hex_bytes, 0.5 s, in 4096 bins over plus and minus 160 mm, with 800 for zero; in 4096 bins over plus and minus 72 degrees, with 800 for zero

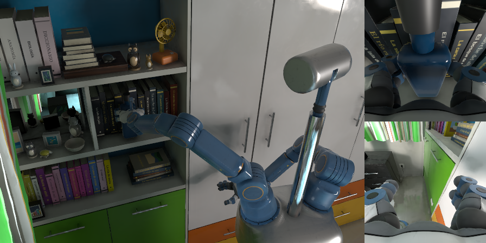R 230 1293 1325, -95 26 -18, -18 0 98, 95, tips 0 -60 116, 16 59 118, -15 58 117. L -254 803 1367, -33 26 91, 94 0 34, 66, tips 0 45 115, 15 -44 117, -16 -44 117. Camera 1315, 0 53 85, 100 0 0

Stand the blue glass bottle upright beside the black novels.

8008008008008008002918008008008008008008008008007788008278008008008CD800800800800800800800800800
